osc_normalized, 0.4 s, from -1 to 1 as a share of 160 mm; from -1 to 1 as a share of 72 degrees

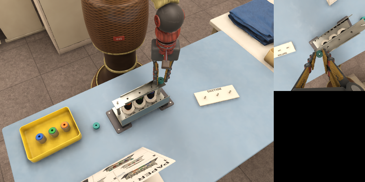R 589 149 146, 0 0 -100, -14 -99 0, 25. Base. Camera 1100 -5 817, -56 6 -82, 12 99 0

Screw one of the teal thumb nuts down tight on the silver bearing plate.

[0.000, 0.000, 0.000, -0.002, 0.000, -0.242, 0.75, 0.000, 0.000, 0.000]
